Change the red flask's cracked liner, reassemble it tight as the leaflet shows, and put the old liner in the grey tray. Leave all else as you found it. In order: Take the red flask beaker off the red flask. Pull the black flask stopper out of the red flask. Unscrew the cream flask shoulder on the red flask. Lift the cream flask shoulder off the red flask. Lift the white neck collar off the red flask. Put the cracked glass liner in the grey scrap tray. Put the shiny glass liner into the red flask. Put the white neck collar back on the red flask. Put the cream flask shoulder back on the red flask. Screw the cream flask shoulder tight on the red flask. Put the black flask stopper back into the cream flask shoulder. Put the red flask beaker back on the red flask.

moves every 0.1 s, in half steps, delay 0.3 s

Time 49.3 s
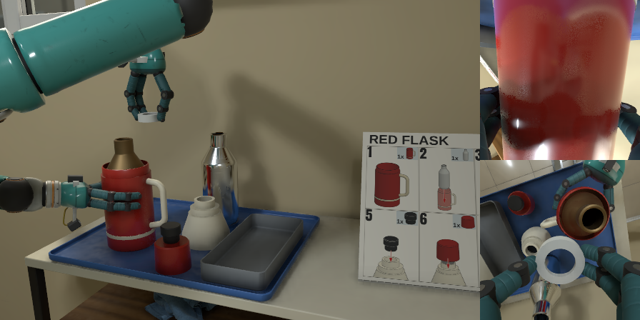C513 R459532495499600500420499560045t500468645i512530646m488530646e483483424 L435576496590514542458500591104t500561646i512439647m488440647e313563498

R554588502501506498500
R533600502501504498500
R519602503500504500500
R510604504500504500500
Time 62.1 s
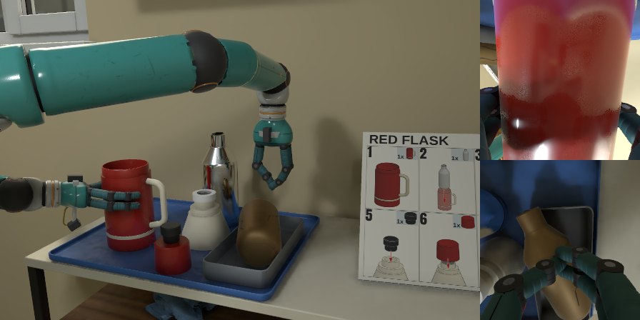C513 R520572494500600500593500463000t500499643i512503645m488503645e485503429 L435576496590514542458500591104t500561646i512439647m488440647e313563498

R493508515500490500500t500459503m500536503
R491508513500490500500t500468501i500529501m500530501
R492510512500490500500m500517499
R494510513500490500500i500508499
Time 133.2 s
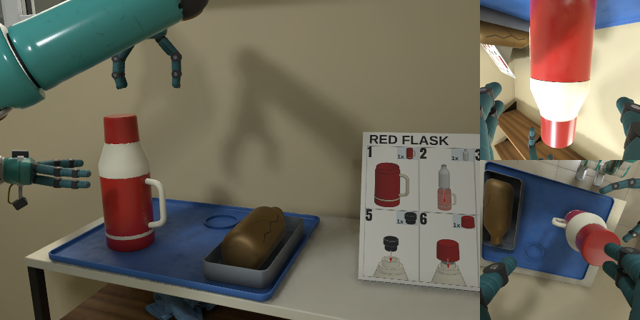C513 R454514488500600501400499508100t500441645i512558647m488558647e481476421 L413560485590514542458499591126t500575645i512426646m488426647e299558502

hold
hold
hold
hold
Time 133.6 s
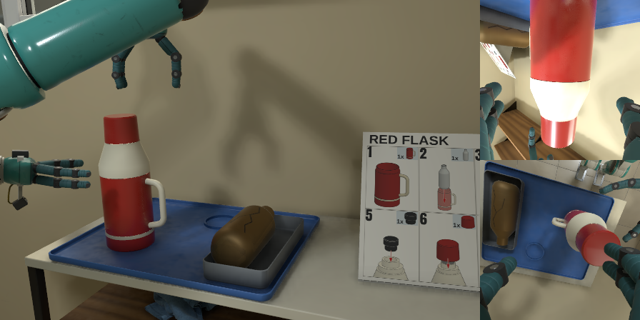C513 R454514488500600501400499508100t500441645i512558647m488558647e481476421 L413560485590514542458500591126t500575645i512426646m488426647e299558502

hold
hold
hold
hold
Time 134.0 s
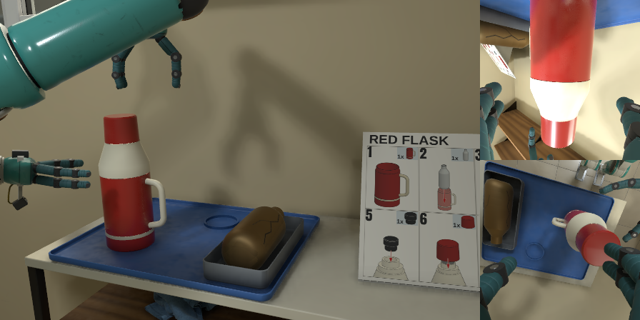C513 R454514488500600501400499508100t500441645i512558647m488558647e481476421 L413560485590514542458500591126t500575645i512426646m488426647e299558502

hold
hold
hold
hold
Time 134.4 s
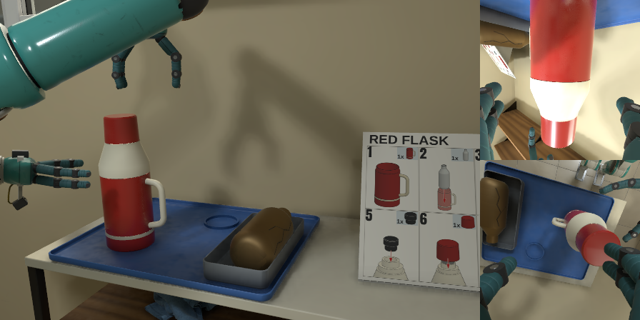C513 R454514488500600501400499508100t500441645i512558647m488558647e481476421 L413560485590514542458500591126t500575645i512426646m488426647e299558502

hold
hold
hold
hold
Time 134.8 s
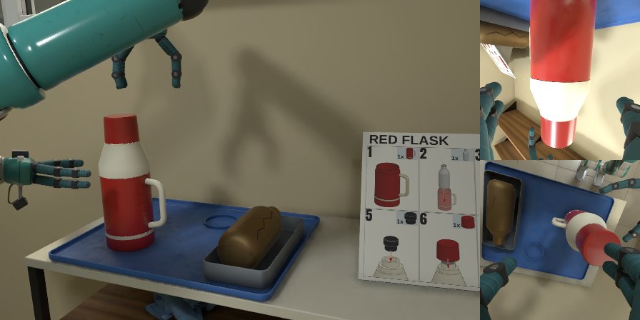C513 R454514488500600501400499508100t500441645i512558647m488558647e481476421 L413560485590514542458500591126t500575645i512426646m488426647e299558502

hold
hold
hold
hold
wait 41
done
